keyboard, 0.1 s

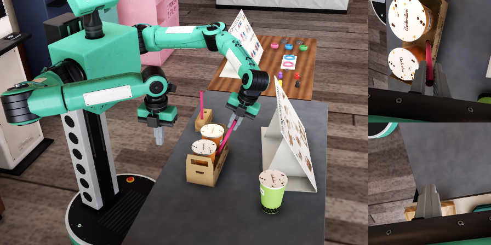R -111 719 1018, 0 100 1, 95 1 -32, 0. L 142 815 1231, -34 93 12, 88 36 -30, 12. Base. Camera 1028, -3 54 84, 100 5 0

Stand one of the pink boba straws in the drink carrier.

L> a8 w3 k1 l1 x3
